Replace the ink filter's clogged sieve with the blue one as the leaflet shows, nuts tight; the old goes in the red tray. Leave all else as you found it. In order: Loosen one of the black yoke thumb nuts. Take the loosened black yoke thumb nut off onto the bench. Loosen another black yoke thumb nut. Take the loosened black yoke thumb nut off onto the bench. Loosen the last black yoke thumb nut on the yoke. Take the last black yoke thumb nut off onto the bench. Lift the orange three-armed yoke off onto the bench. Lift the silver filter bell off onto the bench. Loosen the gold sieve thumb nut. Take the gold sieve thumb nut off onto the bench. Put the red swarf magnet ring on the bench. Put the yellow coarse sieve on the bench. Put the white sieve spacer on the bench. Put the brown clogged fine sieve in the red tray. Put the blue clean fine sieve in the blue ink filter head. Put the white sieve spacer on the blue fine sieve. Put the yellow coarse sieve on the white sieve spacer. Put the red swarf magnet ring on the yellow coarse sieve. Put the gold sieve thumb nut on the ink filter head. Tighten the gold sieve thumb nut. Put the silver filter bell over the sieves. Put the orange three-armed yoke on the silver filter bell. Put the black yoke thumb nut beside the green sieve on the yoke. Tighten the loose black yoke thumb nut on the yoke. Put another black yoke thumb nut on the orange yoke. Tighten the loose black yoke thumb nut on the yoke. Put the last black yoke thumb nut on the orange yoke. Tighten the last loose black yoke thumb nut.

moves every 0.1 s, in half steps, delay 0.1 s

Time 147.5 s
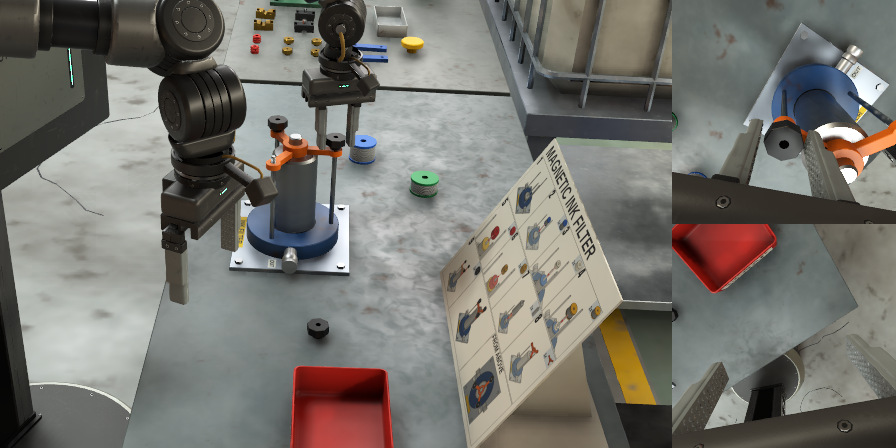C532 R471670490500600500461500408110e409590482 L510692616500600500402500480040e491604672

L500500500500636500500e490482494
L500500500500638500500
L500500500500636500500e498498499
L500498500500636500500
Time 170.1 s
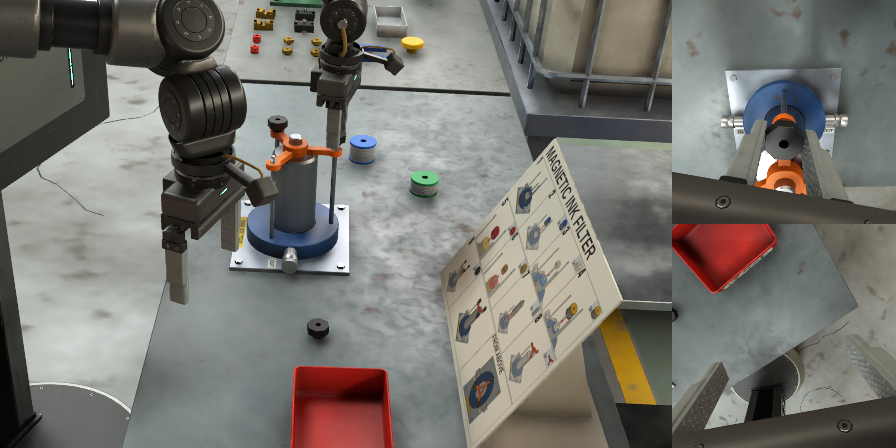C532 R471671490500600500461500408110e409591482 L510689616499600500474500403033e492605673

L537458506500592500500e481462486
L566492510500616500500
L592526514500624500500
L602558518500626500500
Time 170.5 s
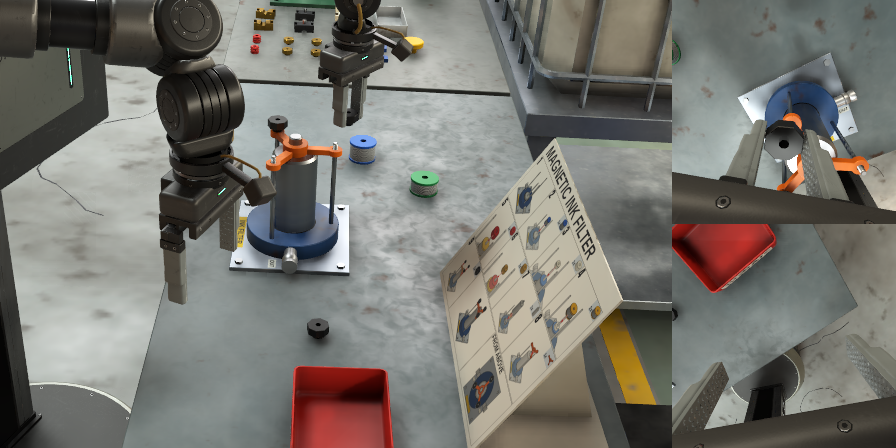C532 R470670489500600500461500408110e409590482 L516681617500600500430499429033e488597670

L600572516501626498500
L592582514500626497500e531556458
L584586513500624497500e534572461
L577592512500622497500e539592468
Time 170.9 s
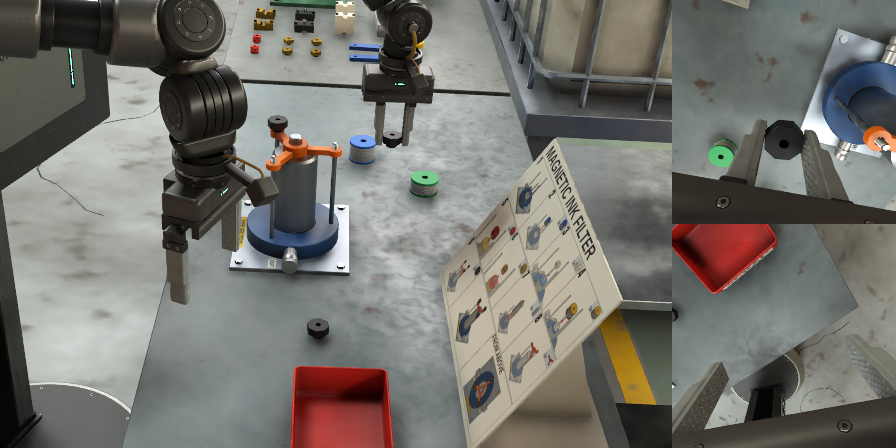C532 R471671490500600500461500408110e409590482 L535693620499600500400499505033e493605662

L573598514500622497500e536598468
L565606511500622500500e530604465
L556612509501626498500e526614461
L541614504500628497500e517612462
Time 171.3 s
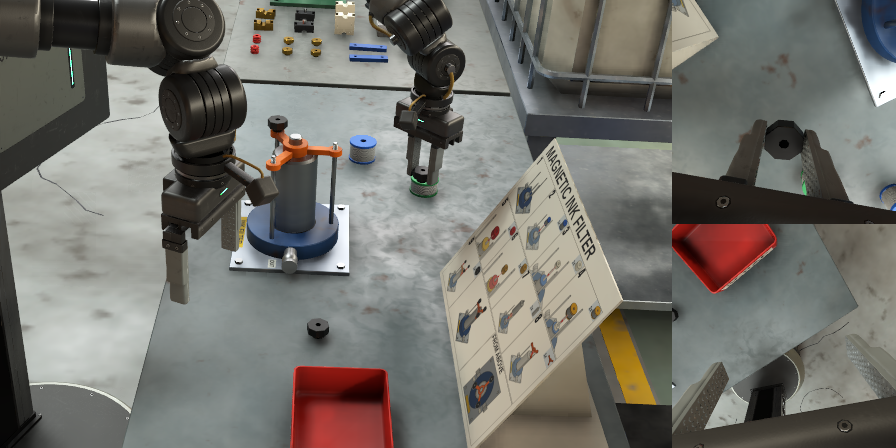C532 R471671490500600500461500408110e409590482 L549711622499600500434499575033e499622655

L527610505500626497500e508602473
L516594503498598499500e506582481
L506572502500560500500e502560483
L502544501500526500500
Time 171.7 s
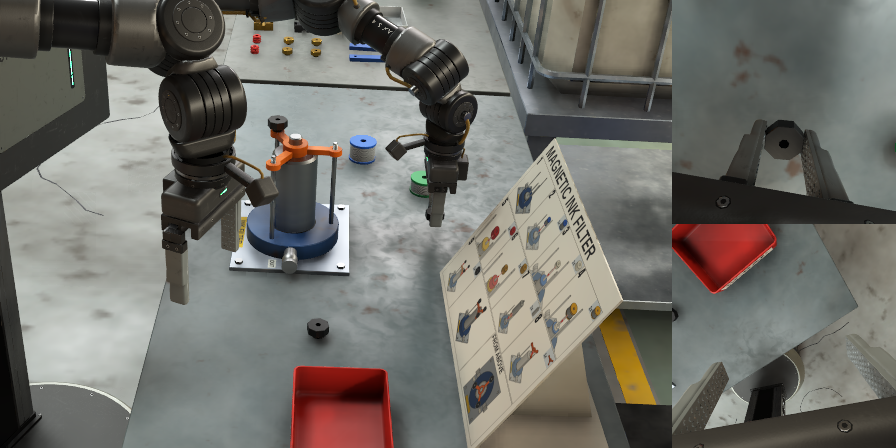C532 R471670490500600500461500408110e409590482 L556732623500600500508500600033e502642649

hold
hold
L499500502500500500500
L500500500
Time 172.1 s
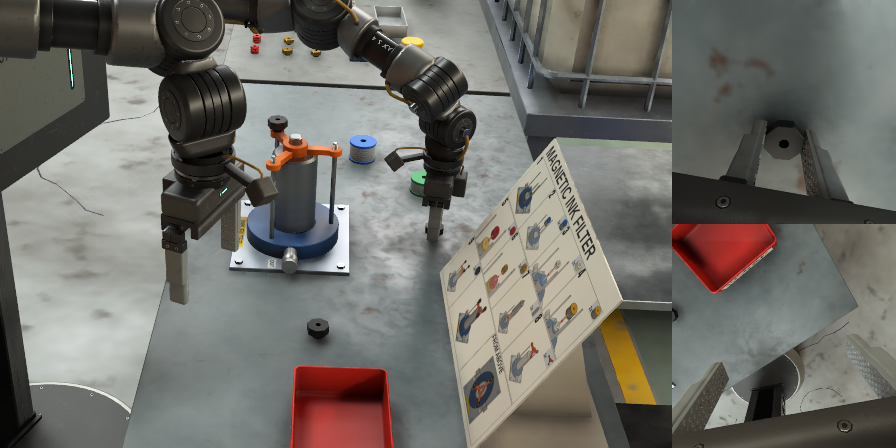C532 R471670490500600500461500408110e409591482 L556737623500600500519500598033e502646648

L500500500500500500511
hold
hold
hold
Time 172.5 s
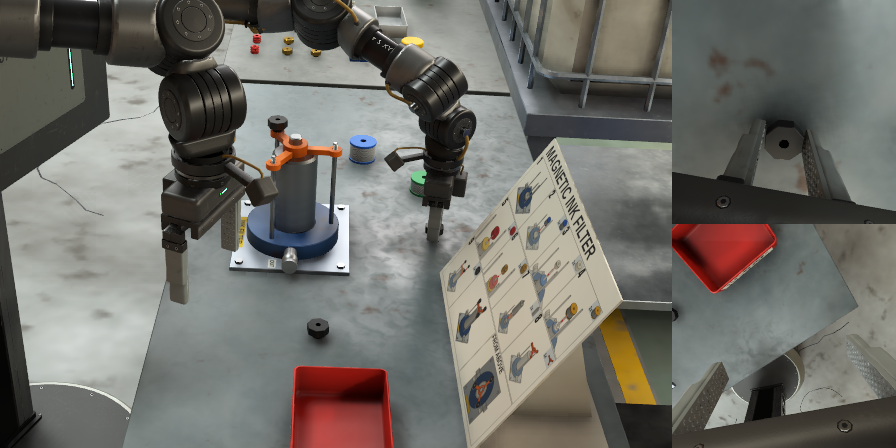C532 R471671490500600500461500408110e409591482 L556737623500600500519500598042e502646648

L500492500
L500470500
L497438500500514500500
L486400501500554500500
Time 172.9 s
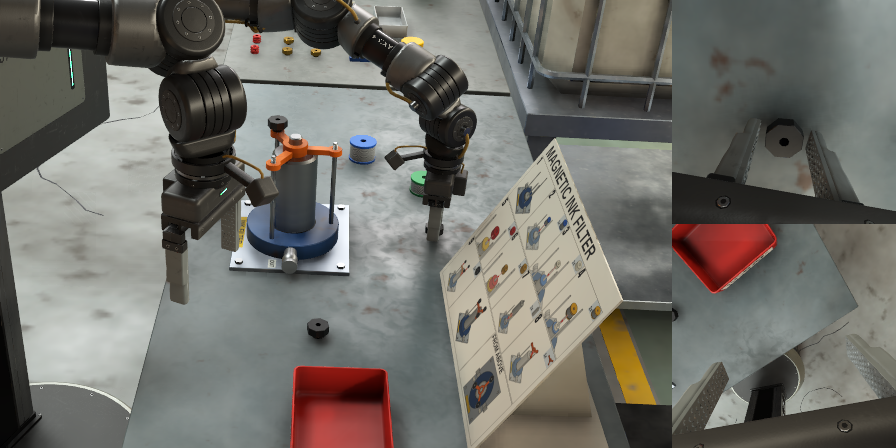C532 R471671490500600500461500408110e409591482 L556735623500600500519500598044e502645648

L473374503500594500500e491396543
L454364507500616500500e484384558
L435368507500622500500
L417380510502624501500
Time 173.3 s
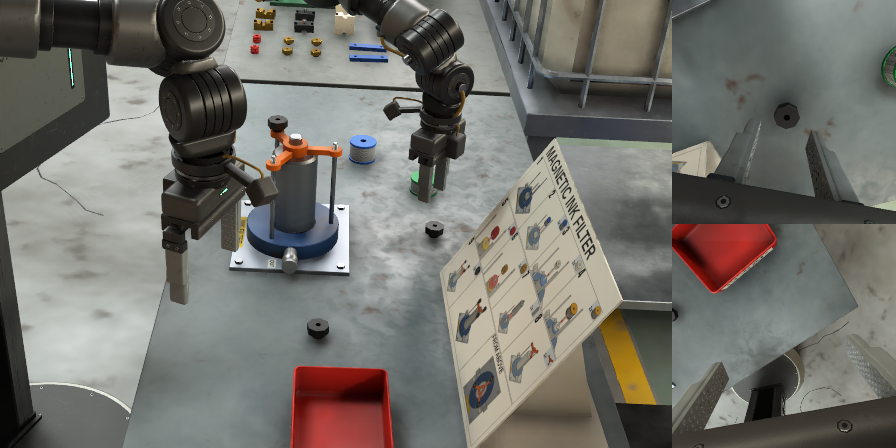C532 R471670490500600500461500408110e409590482 L552714624501600500564500577044e501627656

L406388510500624503500
L394398511500624503500
L386406512500622503500
L378418515502622501500
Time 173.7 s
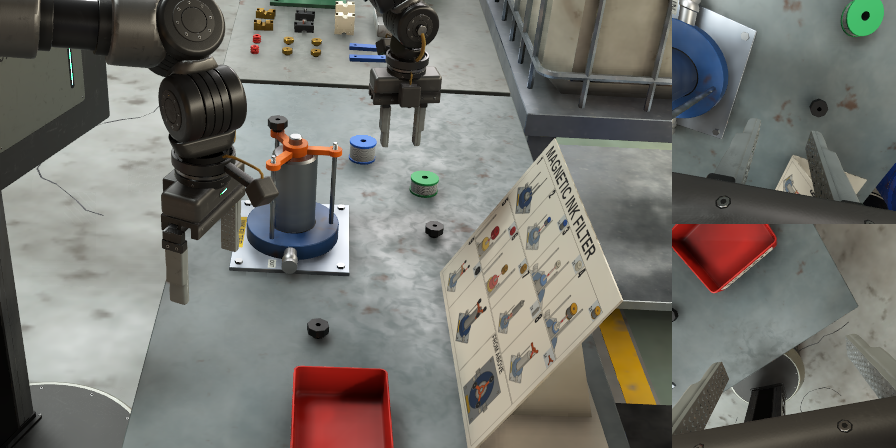C532 R471671490500600500461500408110e409591482 L535692625501600500600499506044e493606669

L372426515502624501500e440426559
L366438516500622503500e440436556
L363452513500622503500
L361478513500622503500
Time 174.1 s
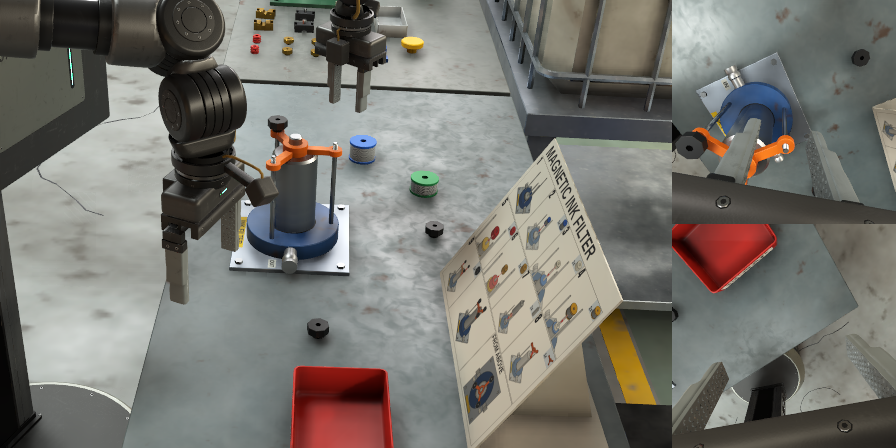C532 R471671490500600500461500408110e409591482 L511678628501600500573499432044e481592681

L376510514502618501500
L410554511503608503500e515526519
L451582505502586504500e540550500
L480590501500550503500
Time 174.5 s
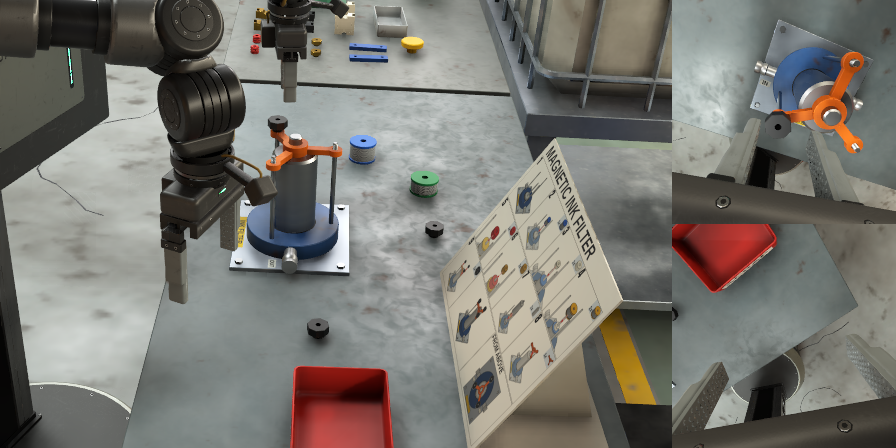C532 R470670490500600500461500408110e409591482 L488678630502600500504500400044e477589689

L496572499
L497540500
hold
hold
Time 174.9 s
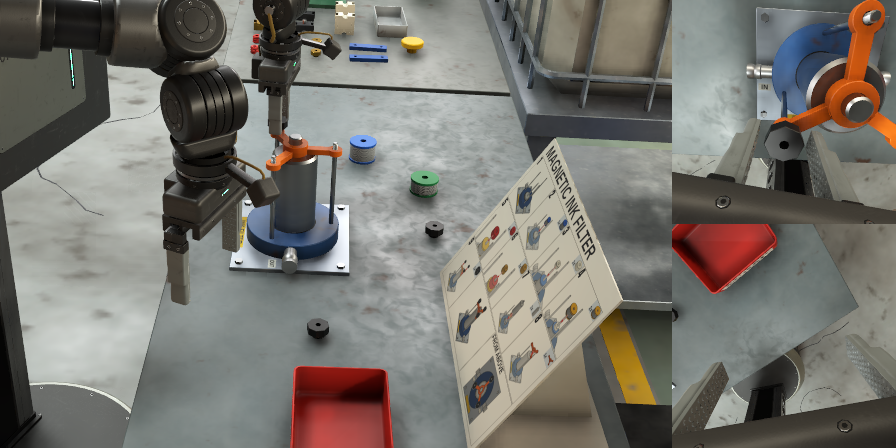C532 R471671490500600500461500408110e409591482 L485692630500600500482500402044e484598687

hold
hold
hold
L500498500500500500460
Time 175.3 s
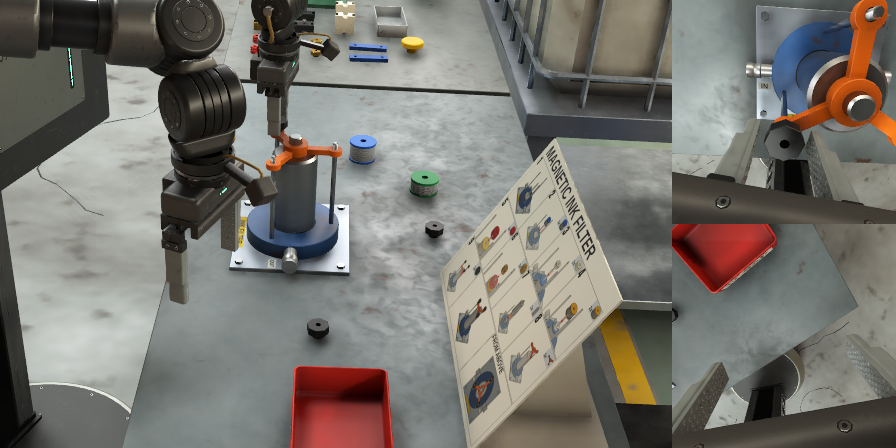C532 R471671490500600500461500408110e409591482 L485692630500600500482500402044e484598687

L498498499500500500460
L500500500500500500460
L500500500502500501463
hold
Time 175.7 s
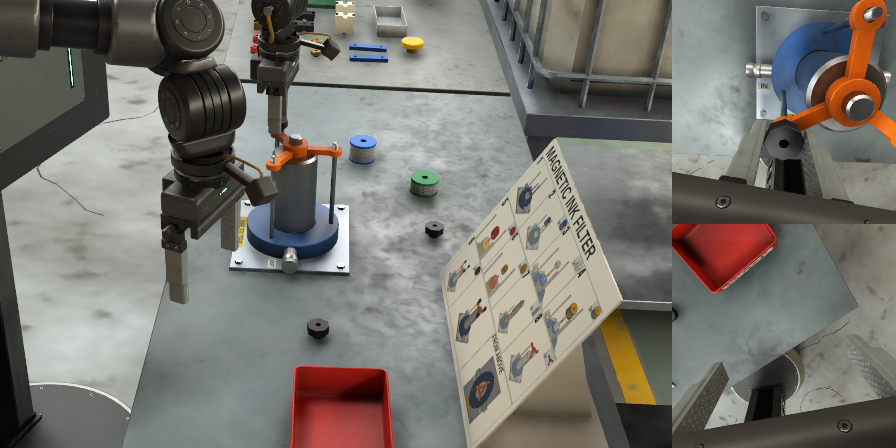C532 R471670490500600500461500408110e409591482 L485692630500600500482500402033e484598687

hold
L500500500500486500500
L500500500500444500500
L500500500500402500500e498496499
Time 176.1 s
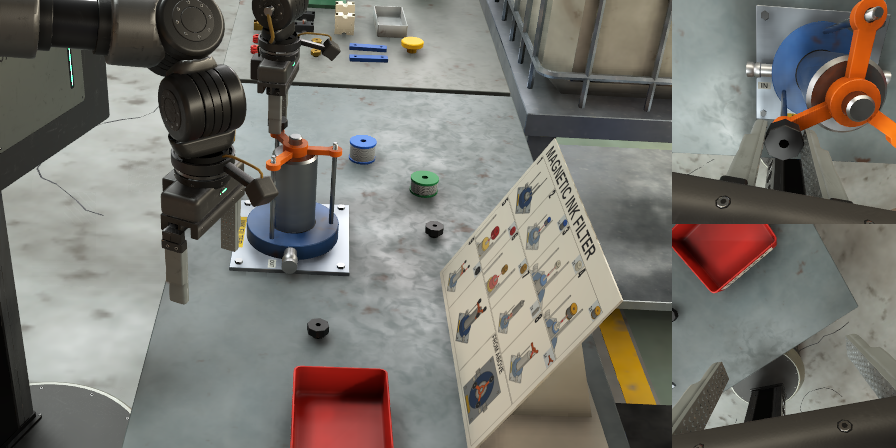C532 R471670490500600500461500408110e409591482 L485692630500600500485500401032e484598687

L500500500500378500500
L500500500500374500500
L500500500500372500500e500498500
L500500500500372500500
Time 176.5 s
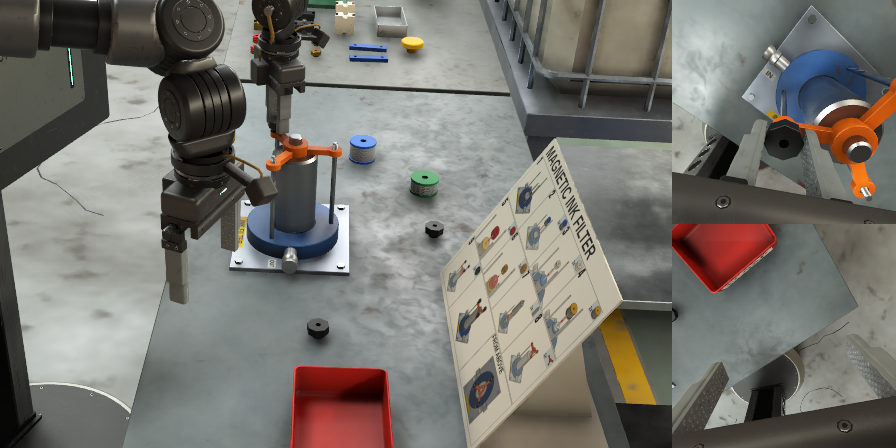C532 R471670490500600500461500408110e409591482 L485692630500600500553500415032e484598687

L500500500500372500500e498496499
L501500498500372500500
L501500498500372500500e497496497
L501500498500372500500
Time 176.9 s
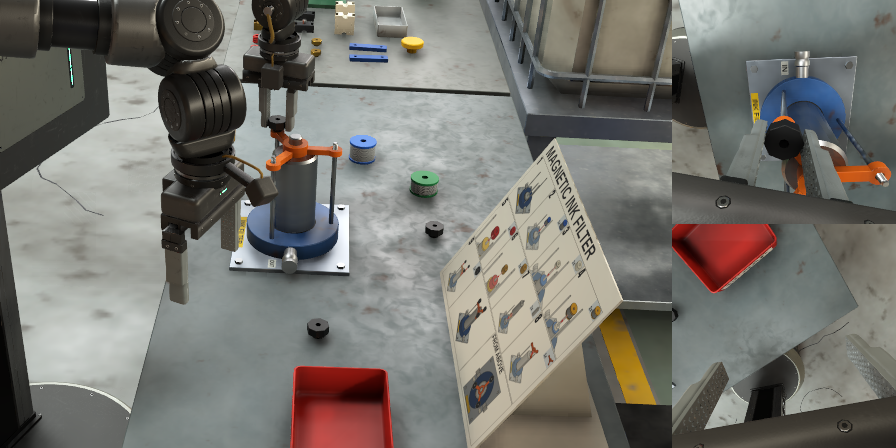C532 R471671490500600500461500408110e409590482 L485692630500600500599500483032e484597687

L501500498500372500500
L501500498500372500500e500498497
L501500498500372500500
L501500498500374500500e498494499
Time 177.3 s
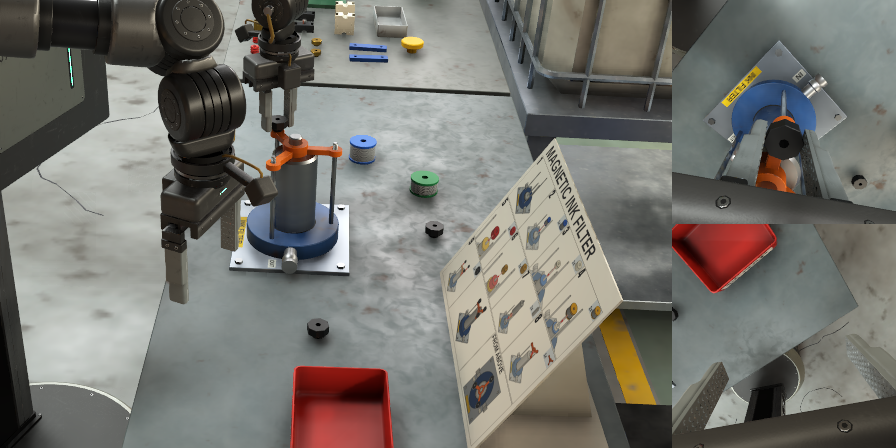C532 R471670490500600500461500408110e409591482 L485692630500600500578500563032e483597687

L501500498500372500500
L501500498500372500500
L501500498500372500500
L501500498500372500500e509516505
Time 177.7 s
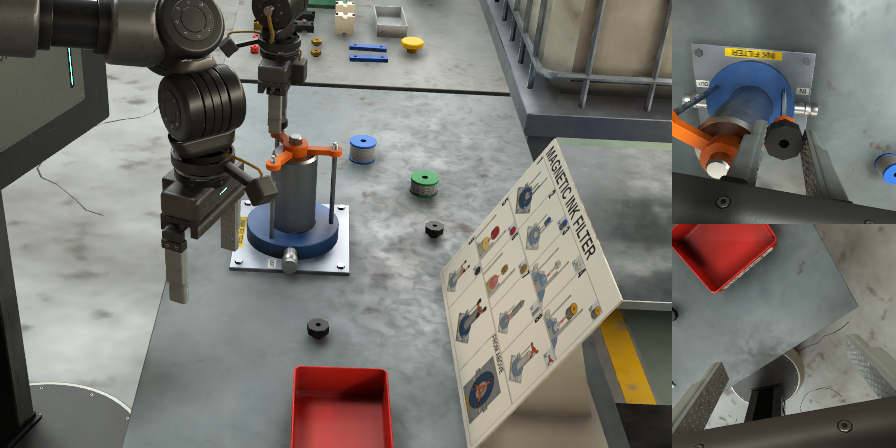C532 R471670490500600500461500408110e409590482 L485692630500600500505500600032e483597687

L501500498500372500500
L501500498501372498500
L501500498501374498500e501500498
L501500498500372500500
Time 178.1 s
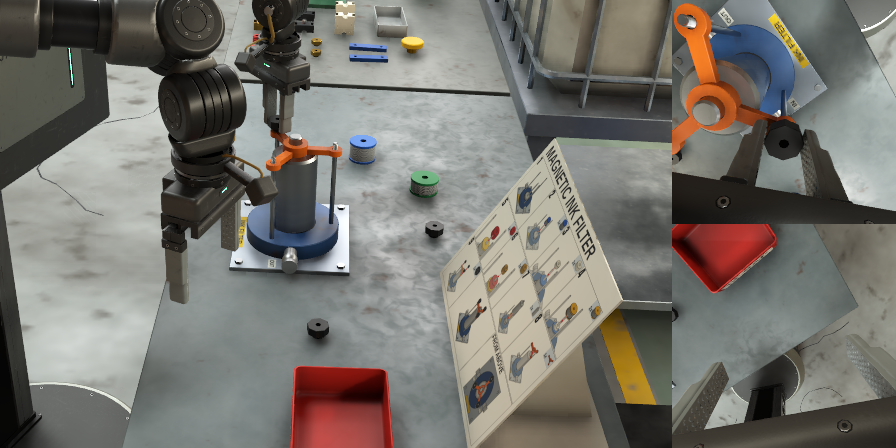C532 R471670490500600500461500408110e409590482 L485692630500600500429500571032e485599687

L501500498500372500500e497496500
L501500498500372500500
L501500498500374500500
L501500498500374500500e500498500
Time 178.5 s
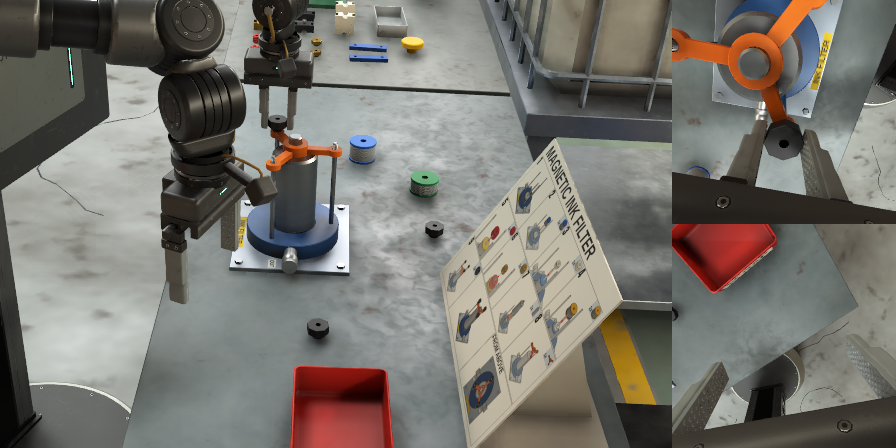C532 R471670490500600500461500408110e409591482 L485692630499600500400499494032e484599687

L501500498500372500500
L501500498501386498500
L501500498501428498500
hold
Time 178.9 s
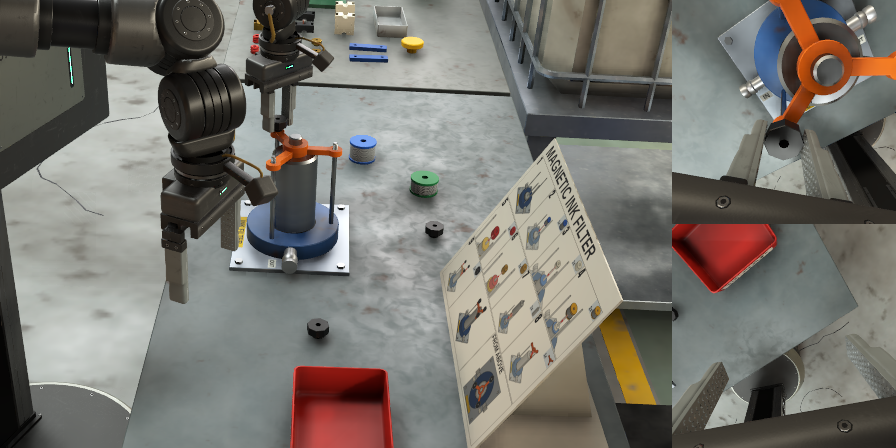C532 R471670490500600500461500408110e409590482 L485692630499600500436499423032e485599688

hold
hold
L501502498501500498510
L501502498501500498507
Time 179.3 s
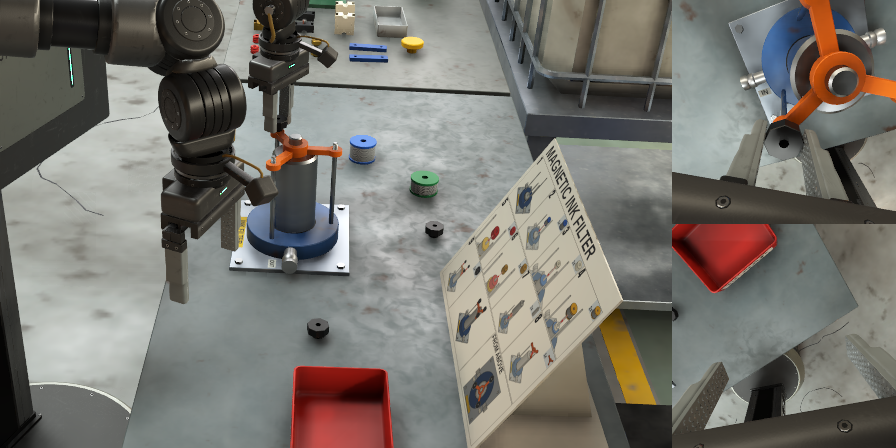C532 R471670490500600500461500408110e409590482 L485692630499600500447499415032e485599688

hold
L500500500
L499498502500516500500
L499498502500560500500e496496502
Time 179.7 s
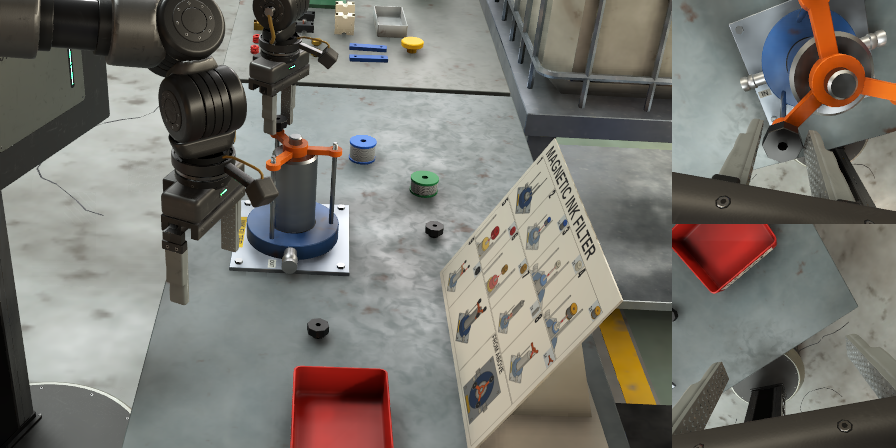C532 R471671489500600500461500408110e409590482 L485692630500600500447500415039e485599687

L499500502500604500500
L500500500500630500500e498496499
L500500500500636500500
L500500500500636500500
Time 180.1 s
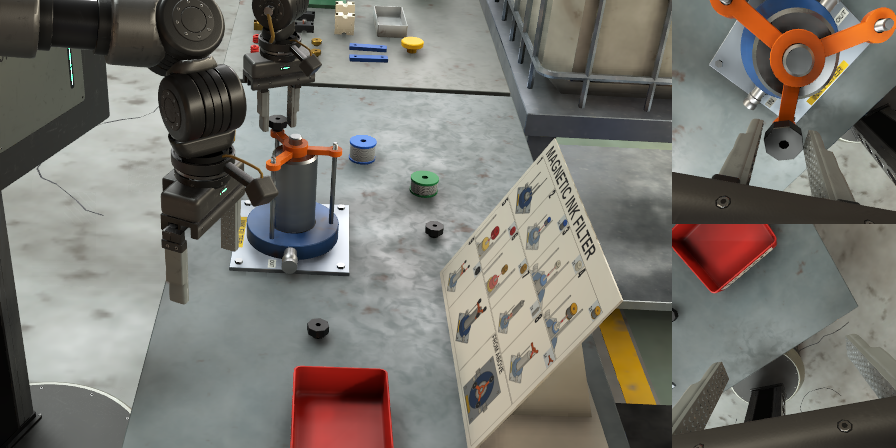C532 R471670490500600500461500408110e409591482 L485692630500600500406500467039e484599687

L500500500500636500500e500500500
L500500500500636500500
L500500500500634500500
L500500500500634500500e500500500
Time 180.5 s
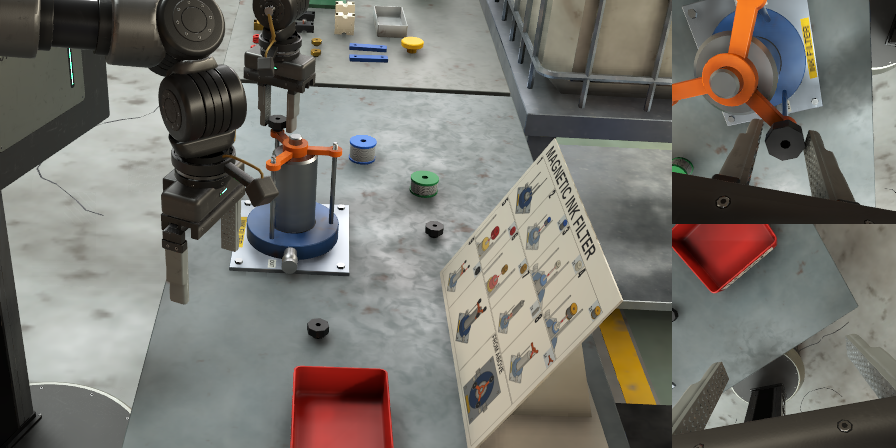C532 R471671490500600500461500408110e409590482 L485692630500600500416500554039e485599687

L500500500500636500500
L500498500500636500500
L500500500500636500500e500500500
L500500500500636500500
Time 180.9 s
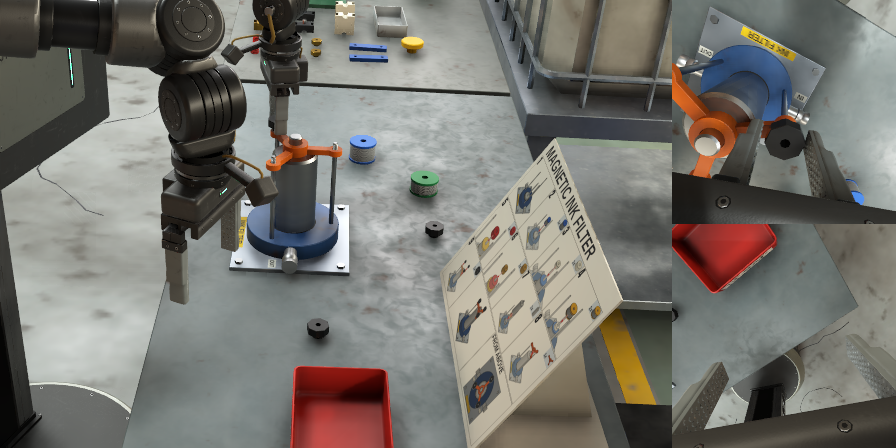C532 R471670490500600500461500408110e409590482 L485692630500600500489500599039e485599687

L500500500498636499500
L500500500500636500500e500500503
L500500500500636500500
L500498500500636500500
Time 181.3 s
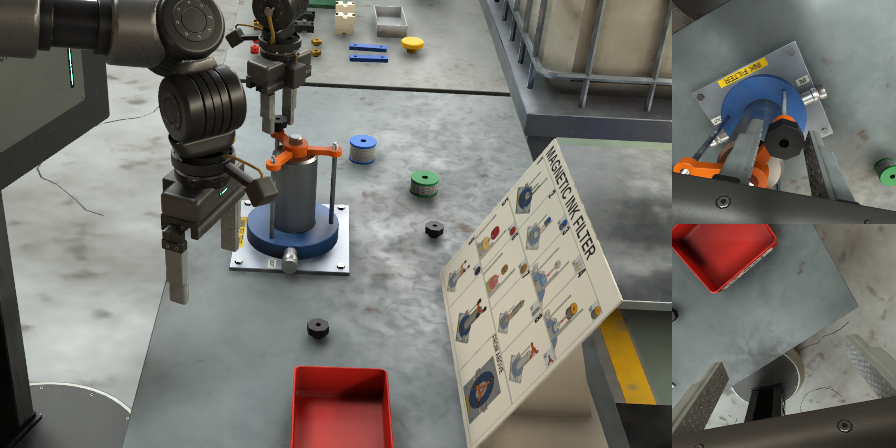C532 R471670490500600500461500408110e409590482 L485692630500600500571500570039e485600688

L498500499500636500500e500502503
L500500500500636500500
L500500500500636500500e499498502
L500498500500634500500
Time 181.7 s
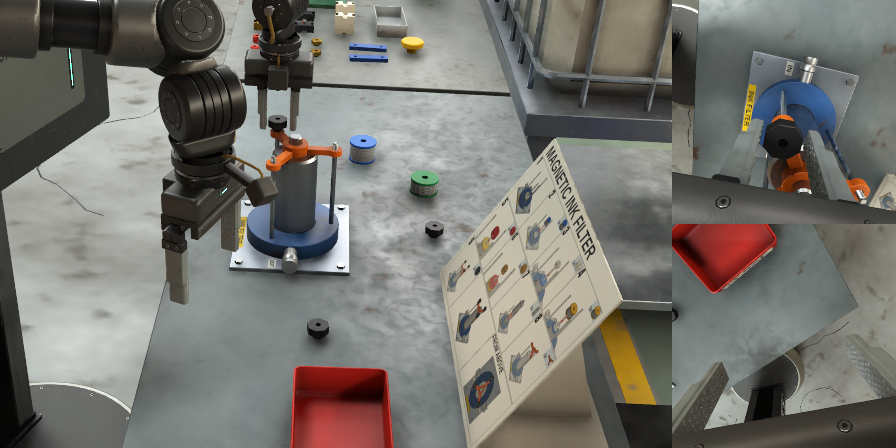C532 R471671490500600500461500408110e409591482 L485692630500600500599500488039e485600688

L500500500500620500461
L500500500500576500500
L499500502500532500500
hold
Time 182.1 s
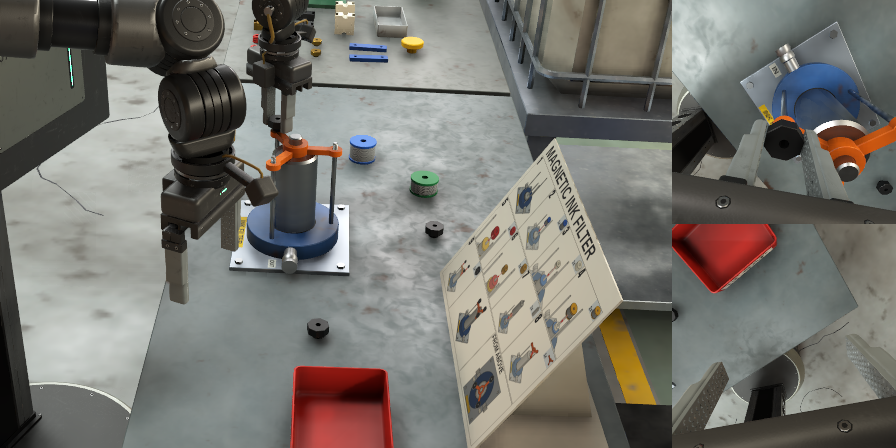C532 R471670490500600500461500408110e409591482 L485692630500600500571500429033e485601688

L501500498500484500500e499494502
L501500498500440500500
L501500498498394499500e497494500
L501500498498370499500
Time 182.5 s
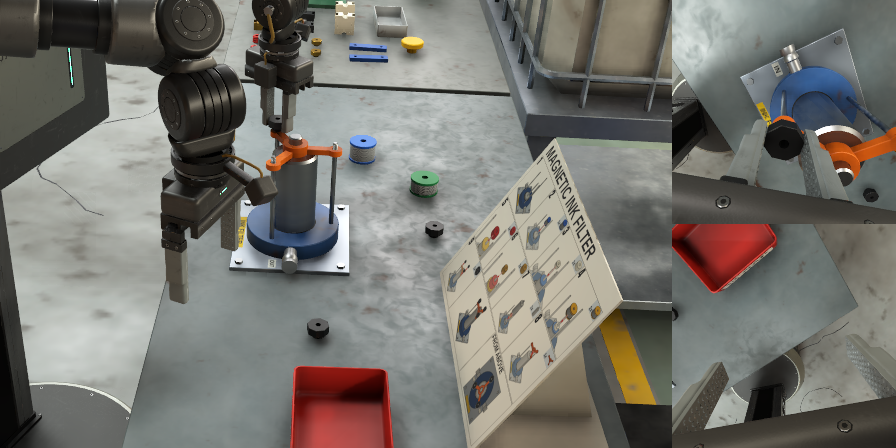C532 R471670490500600500461500408110e409590482 L485692630500600500585500447032e485600688

L501500498500364500500
L501500498500364500500e498498499
L501500498500364500500
L501500498500366500500
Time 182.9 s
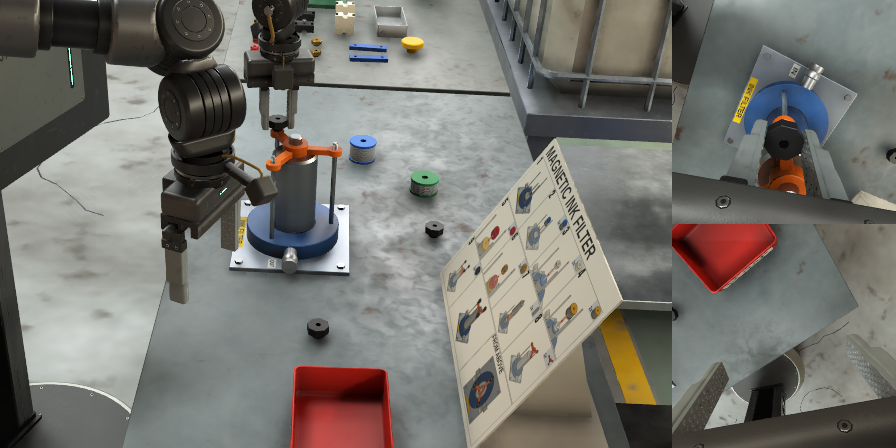C532 R471670490500600500461500408110e409591482 L485692630500600500594500533032e485600688

L501500498500366500500e498496499
L501500498500364500500
L501500498500364500500
L501500498500364500500e498498499
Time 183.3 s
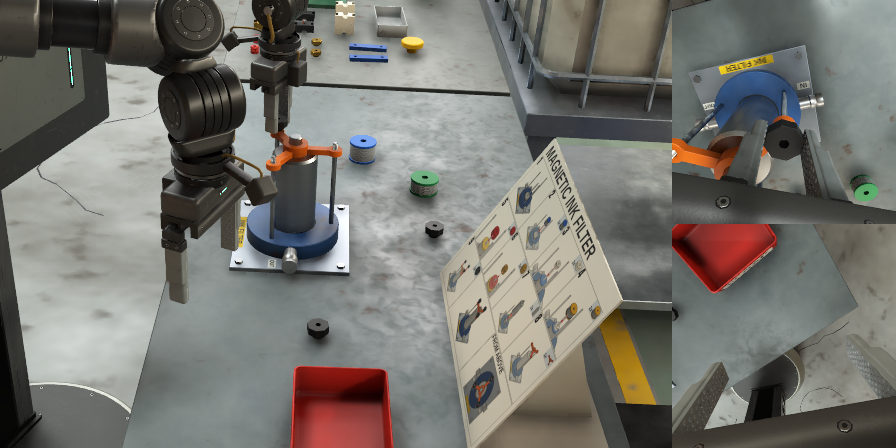C532 R471670490500600500461500408110e409590482 L485692630500600500534500594032e485599688

L501500498500364500500
L501500498500364500500
L501500498500364500500e500496497
L501500498500366500500
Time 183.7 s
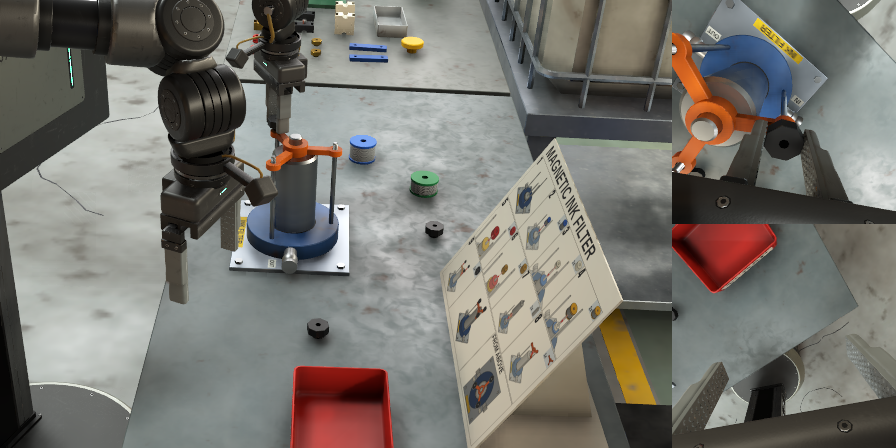C532 R471670490500600500461500408110e409591482 L485692630500600500447500585032e485599688

L501500498500364500500
L501500498500362500500e498498499
L501500498500362500500
L501500498500364500500
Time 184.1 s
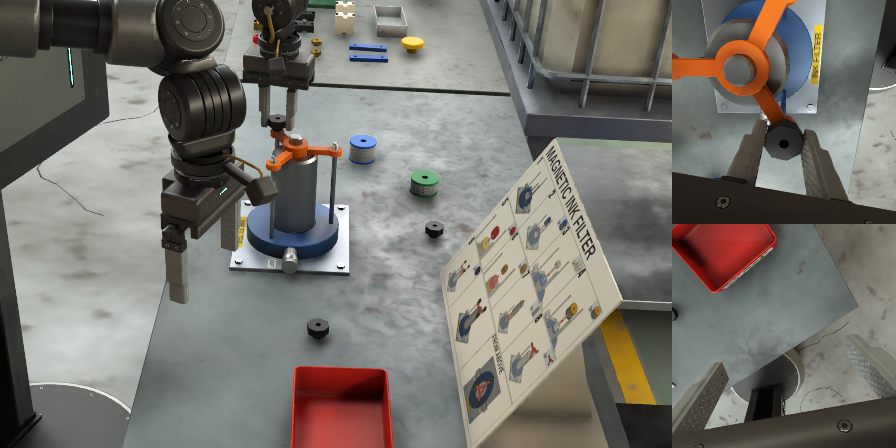C532 R471670490500600500461500408110e409590482 L485692630500600500401500511032e484599688

L501500498500364500500e498498499
L501500498500364500500
L501500498500378500500
L501500498500424500500
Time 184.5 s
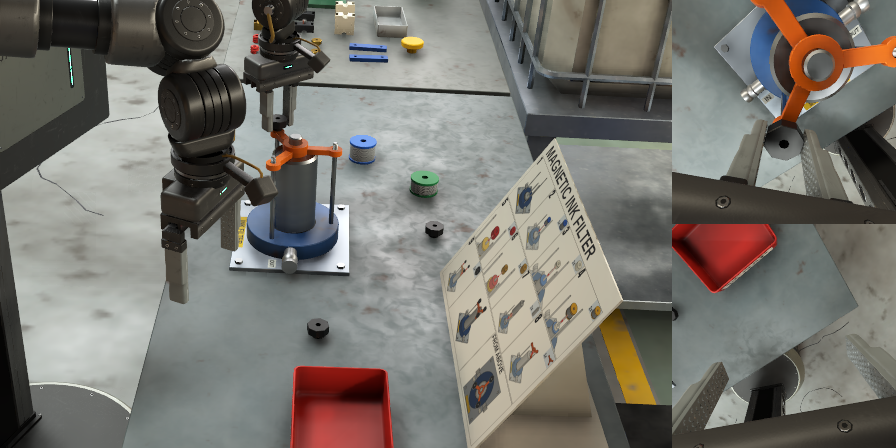C532 R471670490500600500461500408110e409591482 L485692630500600500429500430032e484598687

hold
hold
hold
L501500498500500500510
L501500498500502500507
